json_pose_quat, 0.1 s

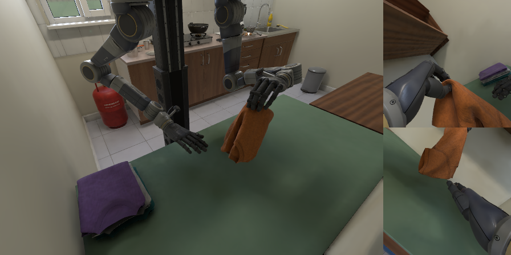R 297 -150 819, 46 13 -88, 85 23 48, 30, tips 56 104 74, 26 143 97, 5 153 102, -17 145 97, -40 123 85. L 447 -3 1060, 13 -76 -64, -11 63 -77, 1, tips 15 -42 123, 21 -57 125, 5 -57 125, -13 -52 122, -28 -54 109. Base. Camera 747 -432 1354, -66 43 -61, 56 83 -2
{"right": {"position": [0.297, -0.150, 0.819], "rotation": [0.149, 0.590, 0.769, 0.196], "gripper": 0.030, "thumb": [0.056, 0.104, 0.074], "index": [0.026, 0.143, 0.097], "middle": [0.005, 0.153, 0.102], "ring": [-0.017, 0.145, 0.097], "little": [-0.040, 0.123, 0.085]}, "left": {"position": [0.447, -0.003, 1.060], "rotation": [0.034, -0.076, 0.903, -0.422], "gripper": 0.001, "thumb": [0.015, -0.042, 0.123], "index": [0.021, -0.057, 0.125], "middle": [0.005, -0.057, 0.125], "ring": [-0.013, -0.052, 0.122], "little": [-0.028, -0.054, 0.109]}, "base": [0.000, 0.000, 0.000]}

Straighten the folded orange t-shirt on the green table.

{"right": {"gripper": 0.029, "thumb": [0.055, 0.104, 0.075], "index": [0.026, 0.143, 0.096], "middle": [0.004, 0.153, 0.102]}, "left": {"position": [0.447, -0.003, 1.055], "rotation": [0.032, -0.072, 0.903, -0.422], "gripper": 0.000, "thumb": [0.017, -0.055, 0.117], "index": [0.020, -0.048, 0.121], "middle": [0.005, -0.052, 0.123]}}
